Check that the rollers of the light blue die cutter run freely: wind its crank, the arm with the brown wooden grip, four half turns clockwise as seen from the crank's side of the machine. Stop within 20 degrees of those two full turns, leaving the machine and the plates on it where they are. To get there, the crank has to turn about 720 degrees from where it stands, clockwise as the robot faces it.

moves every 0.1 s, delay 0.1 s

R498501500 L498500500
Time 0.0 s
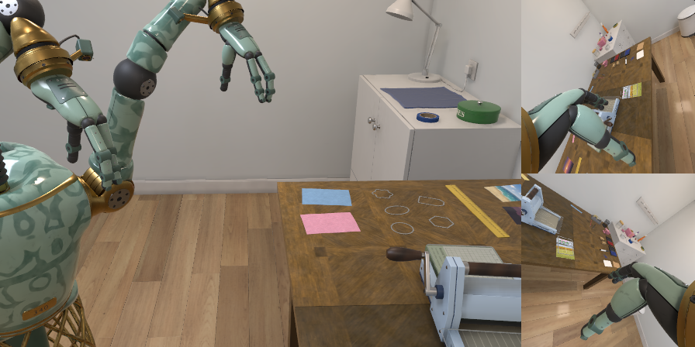C526 R445562385500600500573500432080t513490603i518589604m503590605e388555386 L490556451500600500427500569080t513510603i518411604m503411605e443551452

R498503500e502504501 L498503500e502503500
R498510500e502510500 L498509500e502510500
R497518499e501517499 L498517500e501517500
R497524499e499520496 L498523499e500521497
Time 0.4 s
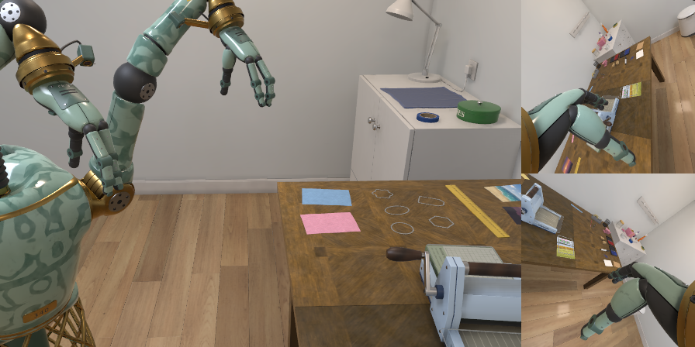C526 R445565385500600500573500432080t513490603i518589604m503590605e388556385 L490559452500600500427500569080t513510603i518411604m503411605e443552452

R497526500e498520494 L498525499e499521494
R497524500e499520497 L498523500e500520497
R498521500e501521500 L498521501e501521499
R498519500e503521502 L498519501e502521501
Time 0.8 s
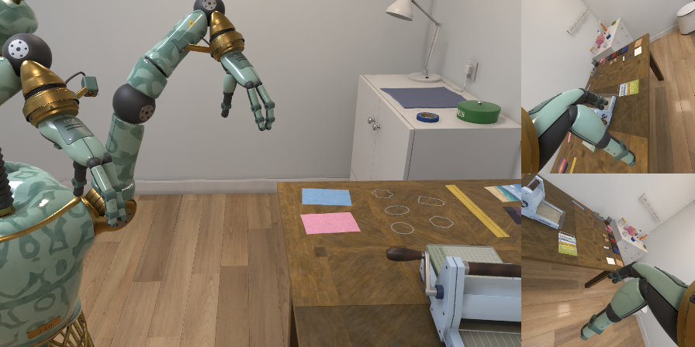C526 R445576385500600500573500432080t513490603i518589604m503590605e386565383 L491570451500600500427500569080t513510603i518411604m503411605e442561450

R498517500e504522505 L498517500e503521504
R498512500e507522510 L498511500e506520508
Le505511506
hold
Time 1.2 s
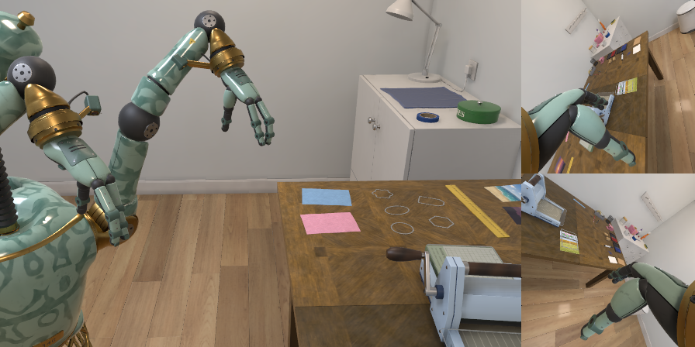C526 R445582385500600500573500432080t513490603i518589604m503590605e388574385 L490576451500600500427500569080t513510603i518411604m503411605e442570452

hold
hold
hold
L506509497503504495500t500494501i500506501m500507500
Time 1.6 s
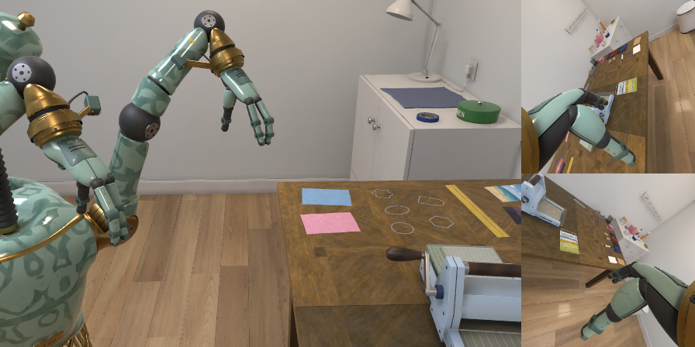C526 R445582385500600500573500432080t513490603i518589604m503590605e388574385 L490575451500600500427500569080t513510603i518411604m503411605e443570452

L515519495506508490500t500488501i500512501m500512500
L524527493507509488500i500513501m500512500
L531533491507509488500t500488500i500511500m500512500
L533535491507509488500t500491501i500505501m500503500
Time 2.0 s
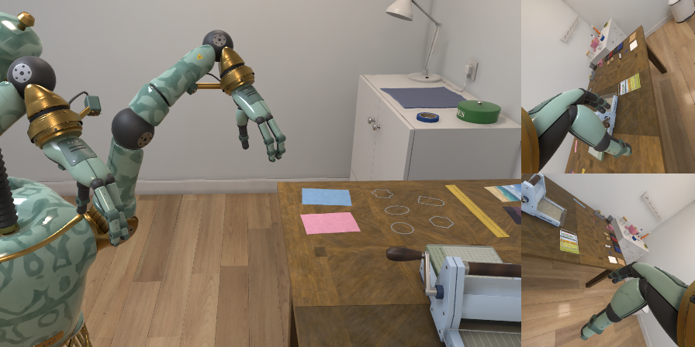C526 R445582385500600500573500432080t513490603i518589604m503590605e388574385 L500585449514599508436503577064t513499605i518423606m504422605e442571444

L532534492507509488500t500497500i500501500m500502500
L530532493507510488500t500491500i500505500m500503500
L529531493507510488500t501478497i500514499m500508499
L527529494507509487500t500499500i500499500m500501500
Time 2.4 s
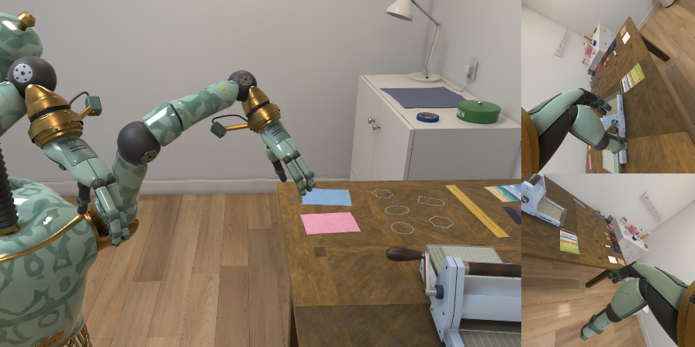C526 R445582385500600500573500432080t513490603i518589604m503590605e388574386 L513598446530594514447505584054t513493605i518427606m504426605e445574437

L526527494507509487500t500506500i500497500m500499500
L525525494507509488500m500498500
L524524495507509488500
L522522496507510488500
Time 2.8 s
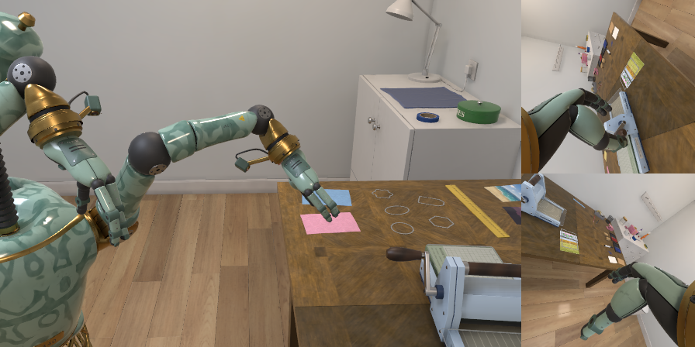C526 R445582385500600500573500432080t513490603i518589604m503590605e388574386 L528611444551584518461504592050t513491605i518429606m504428605e450578434

L520521496507510488500
L519519497507509488500t500501500
L518517498507509488500
L517516498507510488500
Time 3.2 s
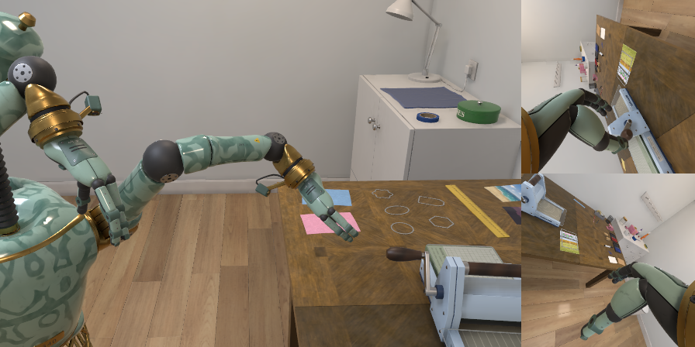C526 R445582385500600500573500432080t513490603i518589604m503590605e388574386 L538620442568572518475499597052t513493605i518428606m504428605e456582434

L516515498507510488500
L514512499507509488500
L513511500507509488500
L510509500507509488500
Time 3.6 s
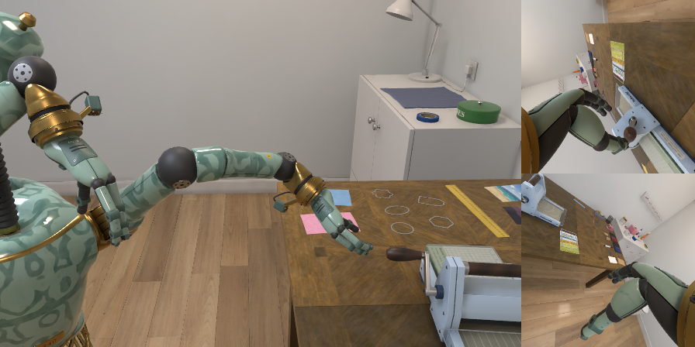C526 R445582385500600500573500432080t513490603i518589604m503590605e388574386 L545626442580559514487493599052t513493605i518428606m504428605e461585436

L507506500507509488500
L504504500506508490500
L502502501504506493500
hold
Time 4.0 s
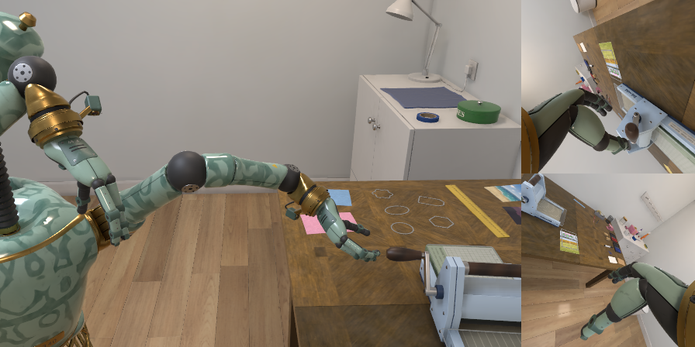C526 R445582385500600500573500432080t513490603i518589604m503590605e388574385 L550628442590543508498484599052t513493605i518428606m504428605e465588438

L499500500
hold
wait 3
L497499500
L496499500
